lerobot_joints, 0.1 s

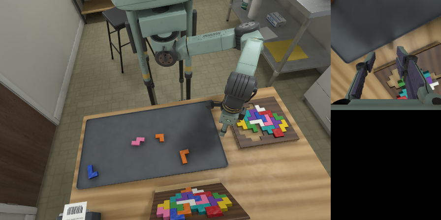R joints -77 104 74 108 72 101 85, 647 161 73, 0 0 -100, -87 49 0, 46. Torso joints 589. Base. Camera 942 -56 704, -56 0 -83, 14 98 -10
{"j1.pos": -77.0, "j2.pos": 103.7, "j3.pos": 73.9, "j4.pos": 107.7, "j5.pos": 71.9, "j6.pos": 100.6, "j7.pos": 85.2, "grip.pos": 38, "t1.pos": 588.6, "forward.pos": 0.0, "left.pos": 0.0, "turn_left.pos": 0.0}

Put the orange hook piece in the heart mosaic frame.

{"j1.pos": -69.2, "j2.pos": 103.0, "j3.pos": 73.1, "j4.pos": 108.5, "j5.pos": 72.1, "j6.pos": 101.3, "j7.pos": 96.9, "grip.pos": 38, "t1.pos": 588.6, "forward.pos": -0.1, "left.pos": 0.1, "turn_left.pos": 0.0}
